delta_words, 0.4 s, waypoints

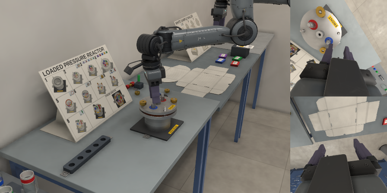R 401 411 1703, 0 100 0, 46 0 89, 94. L 42 518 1080, 12 99 2, 17 0 -99, 38. Base. Camera 1510, 0 43 90, 100 -1 0

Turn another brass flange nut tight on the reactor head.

R right 0 L left 43 down 9 away 50 tipnear 1 cw 8 tipleft 7 open 3 B500500500
